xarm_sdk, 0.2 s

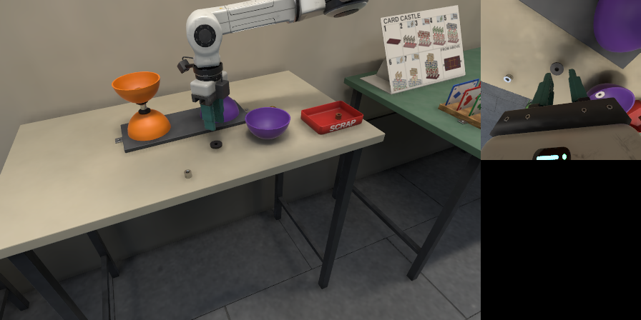R 677 173 74, 0 0 -100, 64 -77 0, 32. Base. Camera 20 346 461, 74 -27 -61, -38 -93 -5
arm.set_servo_cartesian([676.6, 172.5, 74.3, 180.0, 0.0, 39.6])
arm.set_gripper_position(286)
base.move(0.0, 0.0, 0.0)

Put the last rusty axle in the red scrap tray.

arm.set_servo_cartesian([707.8, 160.0, 118.7, 180.1, 0.0, 39.7])
